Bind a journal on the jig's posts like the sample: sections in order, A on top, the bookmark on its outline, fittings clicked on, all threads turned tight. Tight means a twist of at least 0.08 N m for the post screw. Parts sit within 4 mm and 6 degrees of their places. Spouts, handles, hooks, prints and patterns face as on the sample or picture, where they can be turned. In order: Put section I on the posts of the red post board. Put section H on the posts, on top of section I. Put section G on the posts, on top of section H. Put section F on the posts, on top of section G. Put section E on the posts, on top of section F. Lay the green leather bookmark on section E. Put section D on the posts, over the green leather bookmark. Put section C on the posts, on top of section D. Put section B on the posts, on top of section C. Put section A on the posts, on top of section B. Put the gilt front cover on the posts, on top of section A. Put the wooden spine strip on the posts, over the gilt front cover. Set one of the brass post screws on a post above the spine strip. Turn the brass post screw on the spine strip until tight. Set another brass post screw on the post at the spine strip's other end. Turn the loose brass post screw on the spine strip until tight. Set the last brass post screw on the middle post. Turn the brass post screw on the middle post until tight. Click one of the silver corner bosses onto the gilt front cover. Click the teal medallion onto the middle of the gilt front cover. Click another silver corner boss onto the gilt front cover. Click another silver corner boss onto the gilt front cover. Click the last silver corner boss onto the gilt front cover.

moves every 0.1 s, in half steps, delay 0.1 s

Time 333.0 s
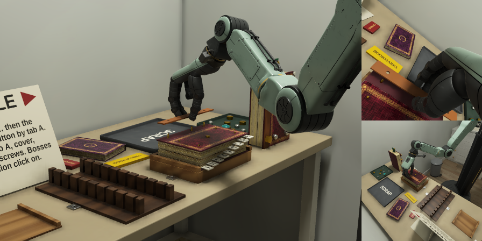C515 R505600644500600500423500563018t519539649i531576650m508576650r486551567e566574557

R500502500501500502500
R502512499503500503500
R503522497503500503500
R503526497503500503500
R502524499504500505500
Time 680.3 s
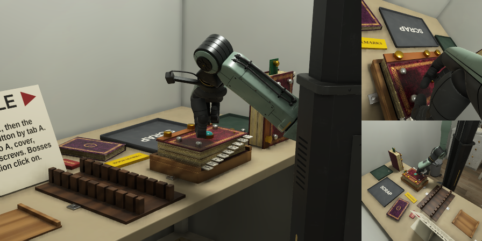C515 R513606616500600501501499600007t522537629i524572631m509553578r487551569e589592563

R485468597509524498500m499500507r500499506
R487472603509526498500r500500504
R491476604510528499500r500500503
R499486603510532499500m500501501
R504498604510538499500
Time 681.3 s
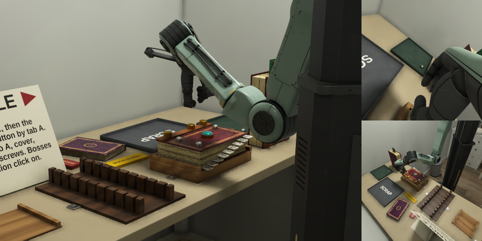C515 R515602674505599513564487576011t522535629i523577631m508552590r487548580e552586590

R532540593505552503500
R538540591504552505500
R547540586502552506500
R559540576496550508500
R571538565493550511500
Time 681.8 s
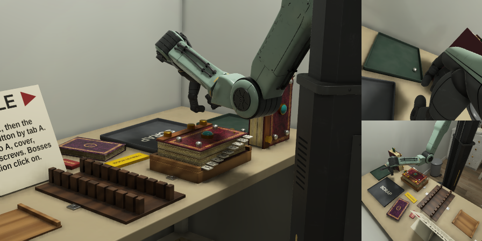C515 R526613698507599511592489537011t522535629i523577631m508552590r487548580e546576612

R579532556492548512500
R578528546489542512500
R564522532491532511500
R544514521495522507500
R522506510497512503500
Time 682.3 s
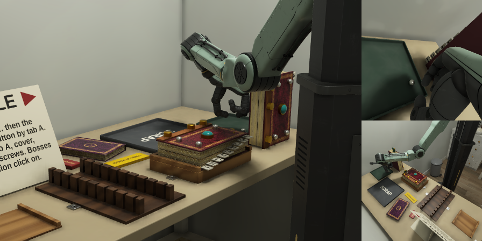C515 R545621711499600501600501499011t522535629i523577631m508552590r487548580e550566629

hold
hold
hold
R506516498
R513532494
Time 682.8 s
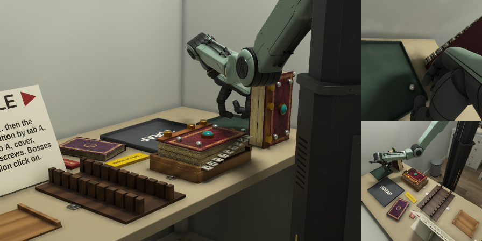C515 R546622711498600500600502496011t522535629i523577631m508552590r487548580e551565630

R512536495501498502500
R506532498
R503526497
R500520500
R495512507
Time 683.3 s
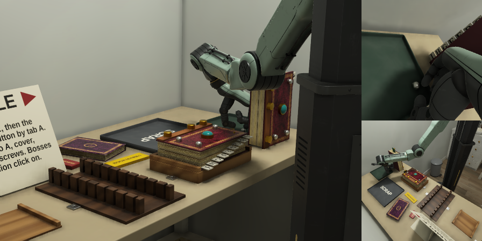C515 R548630710498600500600502497011t522535629i523577631m508552590r487548580e552567628

R490506513
R487504519
R487502522
R486500520
R487496516
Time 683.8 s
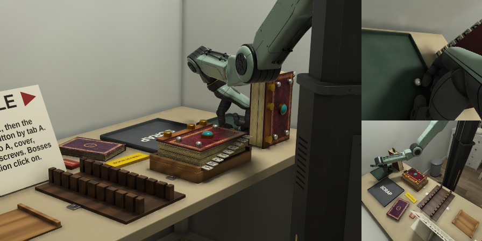C515 R546632715498600500600502497011t522535629i523577631m508552590r487548580e549561634

R494482508
R503470500500498500500
R512466498500492497500
R517466496500484497500
R517472496500484497500
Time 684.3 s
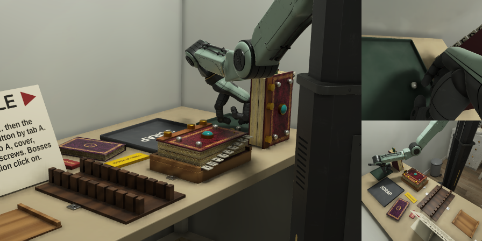C515 R546626716499600500600501501011t522535629i523577631m508552590r487548580e550563631

R513482497499488498500
R507492499
R502498499
R500500500502500499500
hold
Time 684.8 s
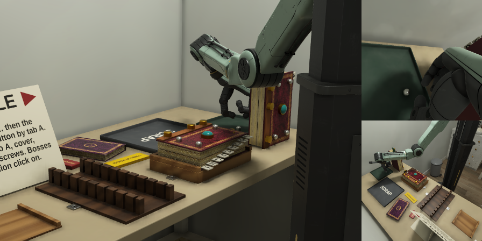C515 R548622715499600500600501509011t522535629i523577631m508552590r487548580e552566629

R500502503
R502512512
R504526520
R503536519
R502536514
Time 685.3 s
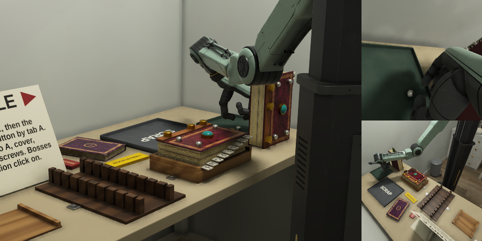C515 R549626718500600500600500509011t522535629i523577631m508552590r487548580e551563633

R502530506
R501522502
R500512500
hold
hold
